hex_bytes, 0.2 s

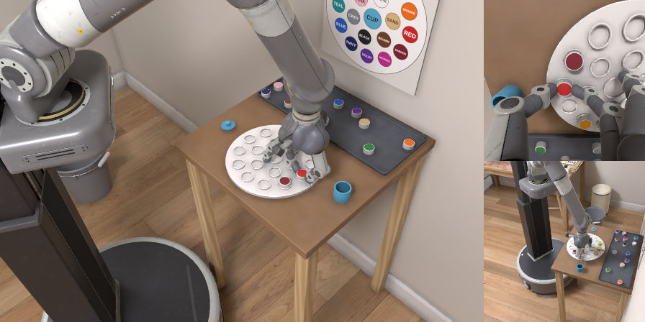R 95 850 773, -1 100 1, -66 -2 75, 21, tips 0 -23 175, 30 95 176, 0 20 177, -30 95 176. Base. Camera 1687, -5 72 69, 100 7 0

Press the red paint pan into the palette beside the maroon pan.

8008017F6800800800E6380071C85880080080080096F8A5800800800800800800
